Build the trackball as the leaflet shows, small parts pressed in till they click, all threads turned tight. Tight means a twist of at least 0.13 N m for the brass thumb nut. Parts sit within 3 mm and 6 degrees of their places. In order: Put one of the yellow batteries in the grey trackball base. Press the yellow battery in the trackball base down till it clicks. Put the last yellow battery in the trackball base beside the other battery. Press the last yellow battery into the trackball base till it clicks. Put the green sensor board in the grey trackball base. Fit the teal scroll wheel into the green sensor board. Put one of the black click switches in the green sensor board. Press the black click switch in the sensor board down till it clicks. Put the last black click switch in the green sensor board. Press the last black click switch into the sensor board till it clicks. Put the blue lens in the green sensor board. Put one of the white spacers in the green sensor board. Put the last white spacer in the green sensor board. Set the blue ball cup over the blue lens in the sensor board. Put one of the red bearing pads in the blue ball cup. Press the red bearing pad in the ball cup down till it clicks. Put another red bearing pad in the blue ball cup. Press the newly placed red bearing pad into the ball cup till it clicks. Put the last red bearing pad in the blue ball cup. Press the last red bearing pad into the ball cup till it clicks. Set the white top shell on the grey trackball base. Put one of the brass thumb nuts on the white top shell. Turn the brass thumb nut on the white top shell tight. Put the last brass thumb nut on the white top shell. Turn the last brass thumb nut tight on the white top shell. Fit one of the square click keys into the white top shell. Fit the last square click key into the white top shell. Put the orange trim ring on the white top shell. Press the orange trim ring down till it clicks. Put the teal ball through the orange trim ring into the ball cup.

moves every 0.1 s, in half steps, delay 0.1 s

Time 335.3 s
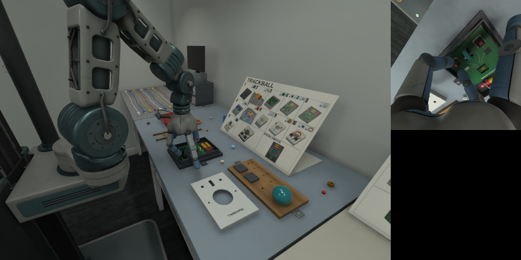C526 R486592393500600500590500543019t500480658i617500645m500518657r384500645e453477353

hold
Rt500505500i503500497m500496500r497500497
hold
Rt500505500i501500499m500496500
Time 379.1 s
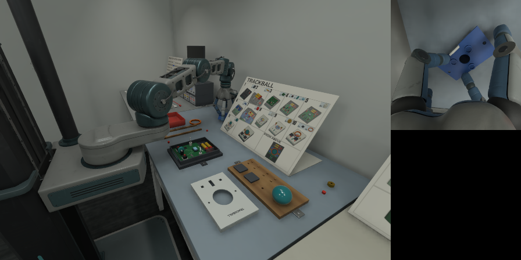C526 R541597506502600507404500527041t500470657i598500656m500530658r403500655e500526444

R437486417500548500500
R435486409499550502500
R435488409499548502500
R437488410499548502500
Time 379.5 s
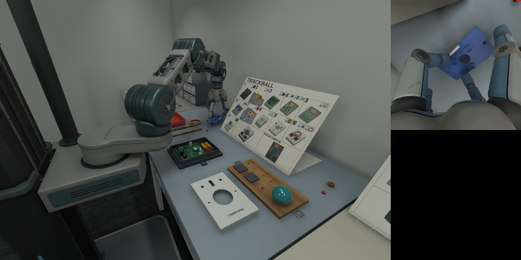C526 R528594489505600506419500559041t500470657i598500656m500530658r403500655e493508427

R437488410498550504500
R436488412498550504500
R437488410498548504500
R439486409499550502500
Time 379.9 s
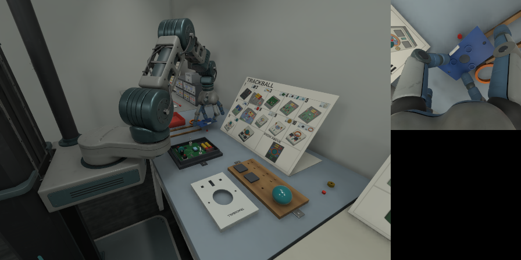C526 R515592469506600504446500584041t500470657i598500656m500530658r403500655e485495410

R445486408499550502500
R451486404498550504500e467468421
R459484402498558504500
R467482399498572504500
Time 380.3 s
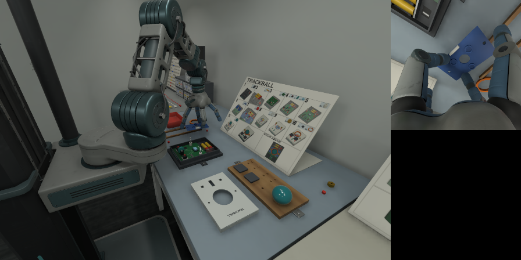C526 R504589448507600502482499598041t500470657i598500656m500530658r403500655e477485393

R476482399498584504500
R486482398499590502500
R494480395499590502500
R497478394499588502500
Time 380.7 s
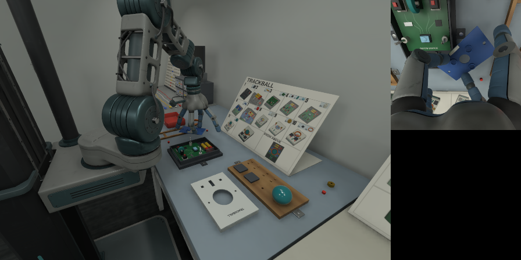C526 R499585426507600498543499590041t500470657i598500656m500530658r403500655e470479376

R500480401499582502500
R500484414499572502500
R500498436499554502500
R502514462499532502500
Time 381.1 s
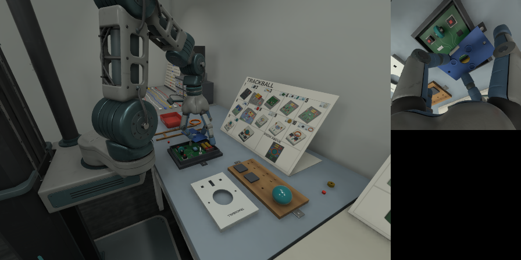C526 R499581406504600496585499553041t500470657i598500656m500530658r403500655e464476360

R502518483499514502500
R501512494
hold
hold
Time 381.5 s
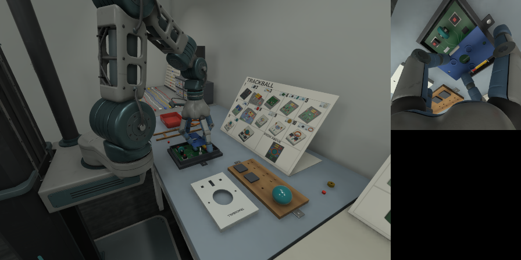C526 R499584402503600495590500544041t500470657i598500656m500530658r403500655e464476358

hold
R499498502
R499500502
R500510500
R501518498503500499500
R500520500
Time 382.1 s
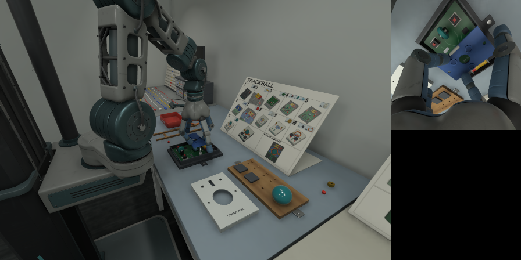C526 R499586402503600495590500544041t500470657i598500656m500530658r403500655e464476359

R498516499
R500510500
hold
R500500500
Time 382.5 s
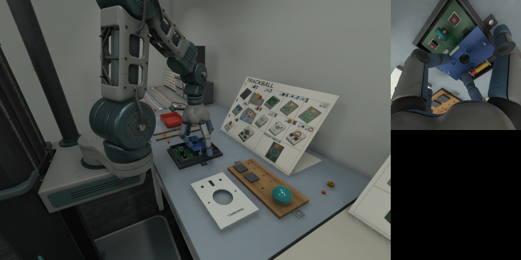C526 R499589402503600496590499544041t500470657i598500656m500530658r403500655e465477360

hold
R500502500
R500510500
R500518500
R500522500
R500520500
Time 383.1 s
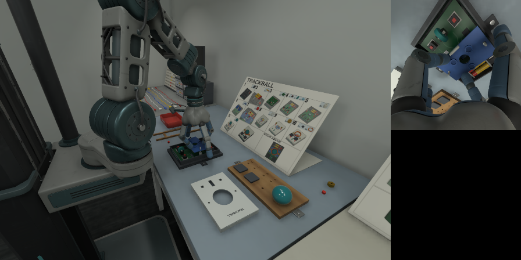C526 R499591402503600496590499544041t500470657i598500656m500530658r403500655e466477361

R500512500
hold
hold
R500500500
R500500500497500501500i500500499
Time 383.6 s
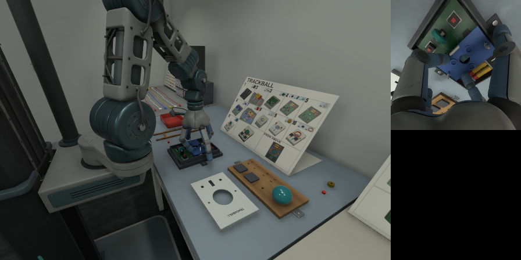C526 R500593402503600496590499544041t500470657i598500656m500530658r403500655e468478363

Rt500503499i507500496m500494498r493500497
R500500500500500500500t500498500i515500491m500501499r483500491
R500500500t500494500i520500488m500505500r479500487
Rt500494500i515500490m500506500r481500486
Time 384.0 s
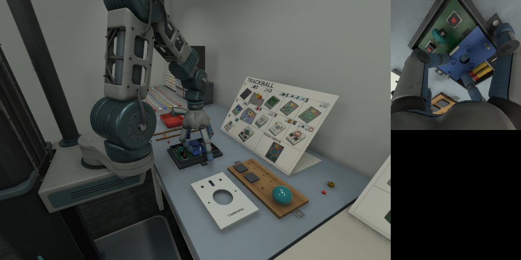C526 R500594402503600495590500544041t500470657i604500653m500530657r396500652e468478364

Ri513500490
Ri508500493r493500494
hold
R500498500
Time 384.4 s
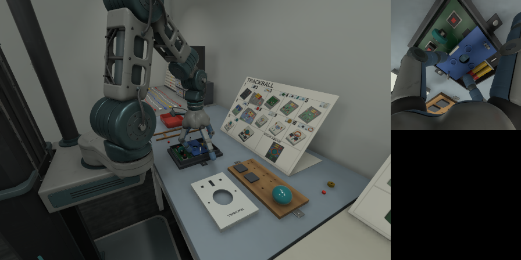C526 R500594402503600495590499544053t500464657i622500640m500536657r377500639e468478364

R500486500
R500474500
R500468500
R500470500
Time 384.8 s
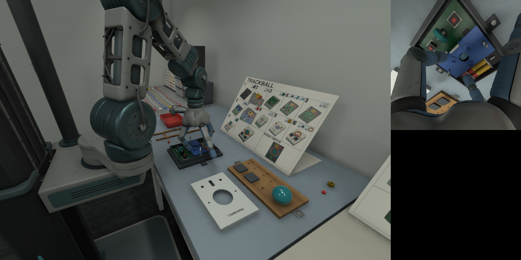C526 R499591402503600495590499544053t500464657i624500638m500536657r376500638e467477362

R500482500
hold
hold
hold
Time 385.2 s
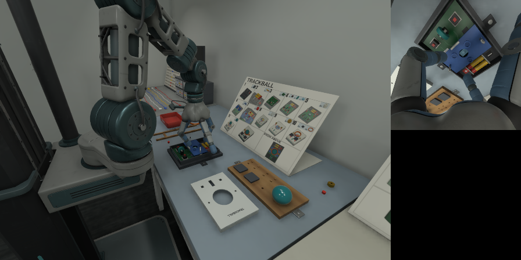C526 R499587402503600495590499544053t500464657i624500638m500536657r376500638e465476359

Rt500492503m500508503
Rt500473505m500527505
Rt500455503m500545503
Rt500456497m500548497
Rt500469495m500534495
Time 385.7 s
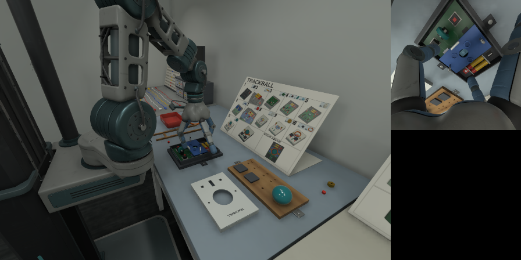C526 R499587402503600495590499544104t500437663i624500638m500560663r376500638e465476360

hold
hold
hold
Rt500506500m500495500
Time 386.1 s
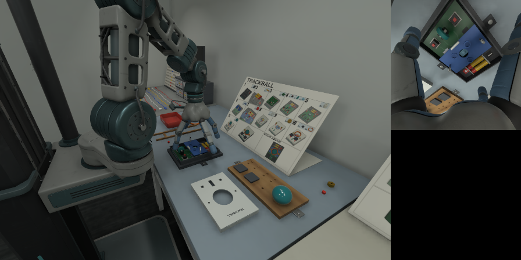C526 R499587402503600495590499544161t500406658i624500638m500593658r376500638e465476360

Rt500512500m500488500
hold
Rt500510499m500490499
Rt500511499m500490499
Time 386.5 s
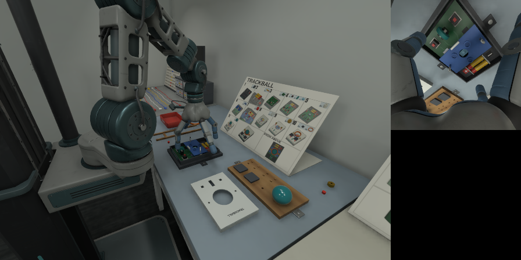C526 R499587402503600495590499544146t500418658i624500638m500582658r376500638e465476360

Rt500511500m500490500
Rt500512500m500489500
Rt500512500m500488500
Rt500512500m500489500
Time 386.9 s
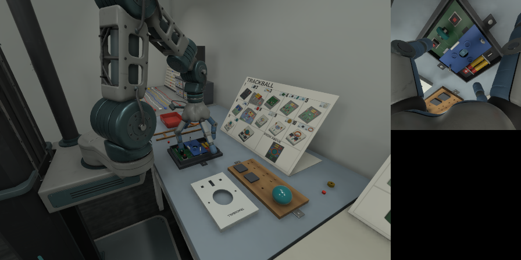C526 R499587402503600495590499544119t500432658i624500638m500570658r376500638e465476360

Rt500512500m500489500
Rt500512500m500489500
Rt500512500m500489500
Rt500512491m500488499
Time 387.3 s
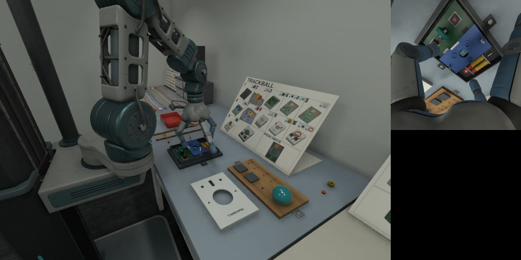C526 R499587402503600495590499544090t500448658i624500638m500556658r376500638e465476360

Rt500512482m500488493
Rt500513472m500488484
Rt500511479m500487473
Rt500511488m500488476
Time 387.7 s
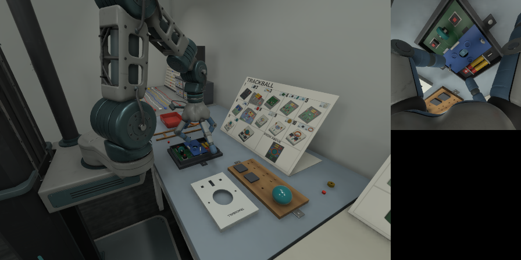C526 R499587402503600495590499544057t500465634i624500638m500541647r376500638e465476360

Rt500510497m500489485
Rt500512499m500490493
Rt500505500m500491498
Rt500505500m500488499
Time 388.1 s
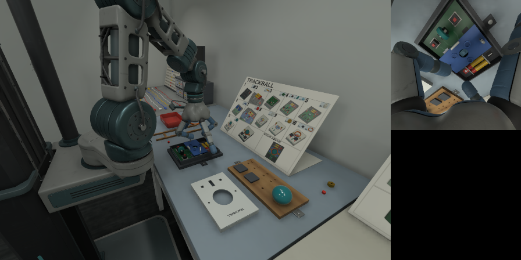C526 R499587402503600495590499544030t500479628i624500638m500527628r376500638e465476360

Rt500502499m500497498r501500501
Rt500507495i498500502m500492493r505500504
Rt500501499i500500499m500498499r501500500
Rt500504497i498500502m500492495r504500503
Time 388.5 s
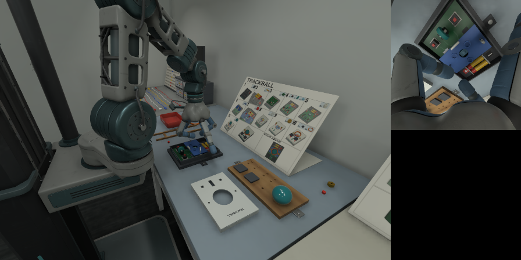C526 R499587402503600495590499544016t500484625i623500639m500519624r378500640e465476360

Rt500499503i501500499m500499504r497500498
Rt500502500i499500500m500498500r499500500
Rt500498503i501500499m500503504r497500498
Ri501500499m500501502
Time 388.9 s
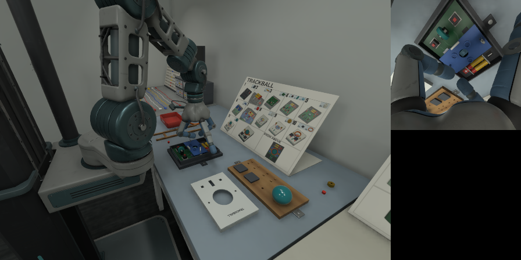C526 R499587402503600495590499544012t500485626i623500639m500516625r377500639e465476360

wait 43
R499498502
R494488508500504500500
R484482514500510500500
R464500531502524501500
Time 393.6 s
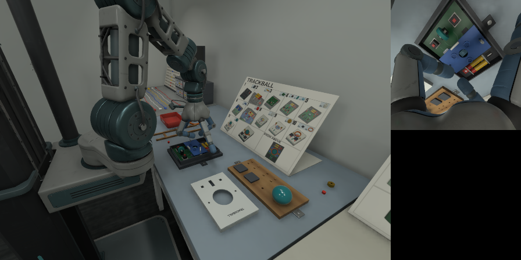C526 R499586403503600495590499543015t500483628i624500638m500517627r376500638e465476359

R444522547504538502500e497508528
R430536560504546502500
R423540564504550502500
R423542568504552502500
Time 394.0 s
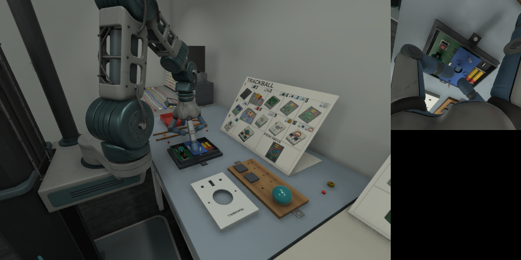C526 R488589412502600496598499519015t500483628i624500638m500517627r376500638e464477364

R423540568504552500500
R425538560506548501500
R435536554506542501500
R457536538504528500500
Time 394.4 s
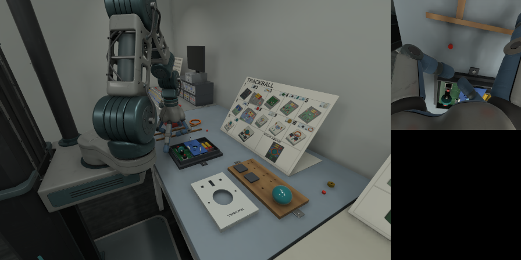C526 R471598426500600498598499481015t500483628i624500638m500517627r376500638e463481377

R478534520503514499500
R492522507
hold
hold
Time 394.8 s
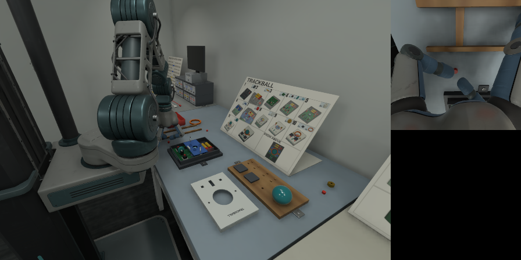C526 R465604431501600499595499467015t500483628i624500638m500517627r376500638e461484385

hold
R502510496501500503500
R503518495
R502522496
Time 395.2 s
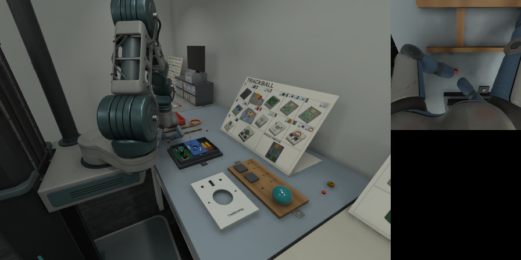C526 R465605431500600500595500468015t500483628i624500638m500517627r376500638e462484385

R500518500
R499514497
hold
Ri496500504r503500503
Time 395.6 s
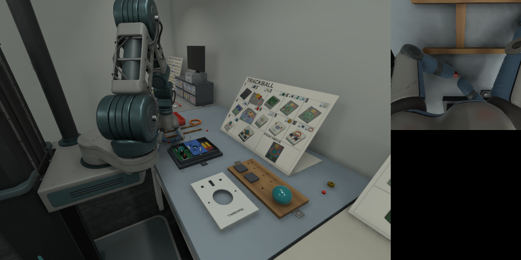C526 R465608430499600500595501468015t500483628i627500635m500517627r373500635e462485387

Rr504500504
Rt500505500m500495501
R500508500i496500504r503500503
Rt500505500i497500503m500495500
Rt500505500m500495500
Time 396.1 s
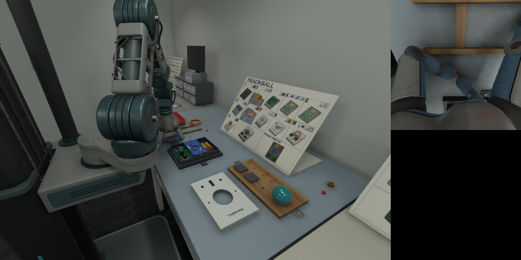C526 R465608430499600500595501468007t500487628i627500635m500513628r373500635e462485387

Rt500505500m500495500
Rt500501500m500499500
Rt500501498i496500504m500498497r505500504
Ri493500506r507500507
Ri493500507r506500506
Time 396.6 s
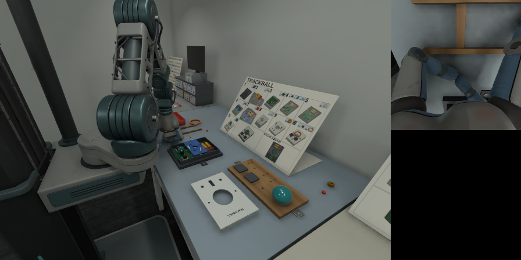C526 R465608430499600500595501468002t500490628i627500635m500511628r372500634e462485387

Ri493500506
Rr507500507
hold
Ri493500507r507500507
hold
R499506497
R499504497
R501498498
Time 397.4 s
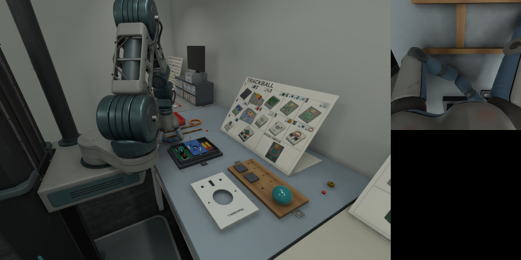C526 R465608430499600500595501468002t500490628i626500636m500511627r373500635e462485387

R501494498
R501488498i493500507r507500507
R500486500i493500506r508500506
R500490500
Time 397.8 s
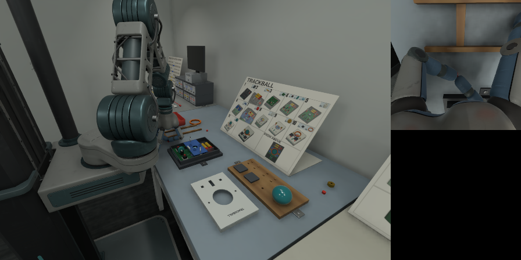C526 R465606430499600500595501468002t500490628i621500641m500511627r379500641e462484385

Rr504500503
Rr507500505
hold
R500498500
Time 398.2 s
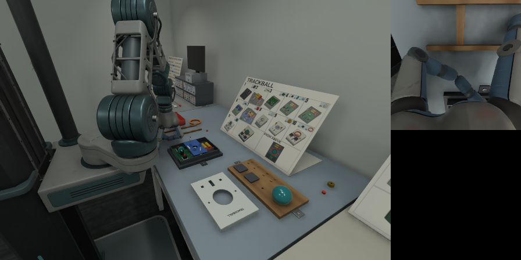C526 R465605430499600500595501468002t500490628i616500645m500511627r386500646e462484384

R504486497
R513472493500494500500
R533466481500480500500
R554466470500466500500
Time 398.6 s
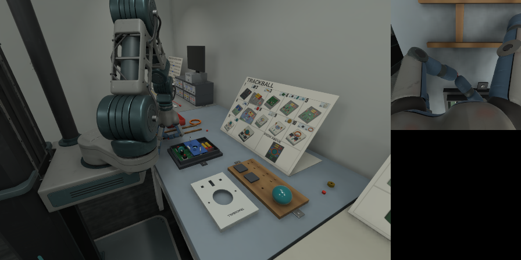C526 R467601430499600500595501469002t500490628i616500645m500511627r390500649e462482382

R571466460500456500500
R580464456500450500500
R583462454498448499500
R581464454498448499500
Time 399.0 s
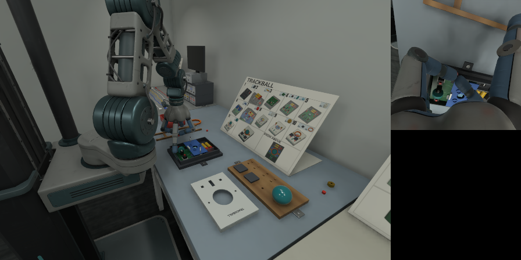C526 R481594422499600500600501500002t500490628i616500645m500511627r390500649e465479372

R574474458498448499500
R567488463501452498500
R551512472501468498500
R534532482498484499500
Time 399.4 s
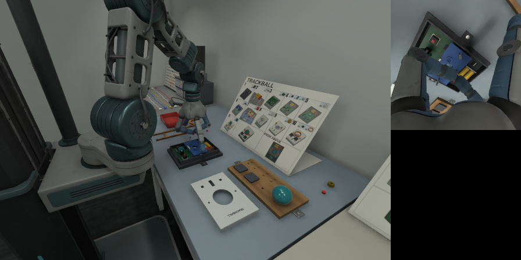C526 R497588413499600500593501537002t500490628i616500645m500511627r390500649e468477365

R518542491498492499500
R508538497
R501522498
hold
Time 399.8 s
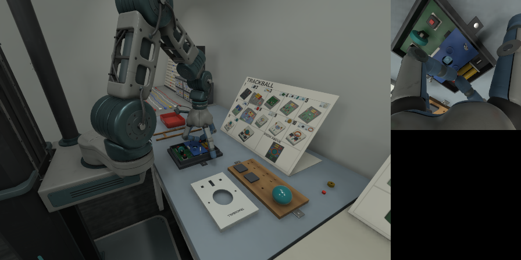C526 R502596410499600500590501545002t500490628i616500645m500511627r390500649e472480369

hold
hold
R500510500500502500500
R498518499
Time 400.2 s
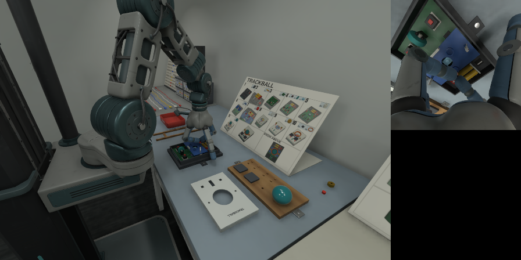C526 R502597410500600500590500544002t500490628i616500645m500511627r390500649e473480369

R500514500500502500500
hold
R499502502
hold
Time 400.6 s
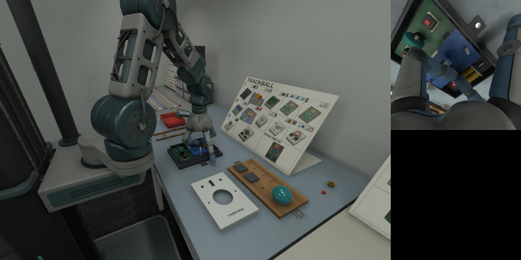C526 R502599410500600500590500543002t500490628i616500645m500511627r390500649e474481371

hold
R498500499
R499500497
hold
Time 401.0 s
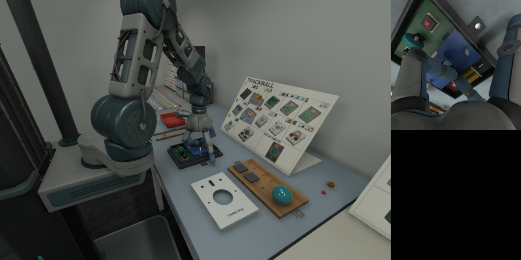C526 R502599410500600500590500543002t500490628i616500645m500511627r390500649e474481371

R501502498
R501502498
hold
R502500501
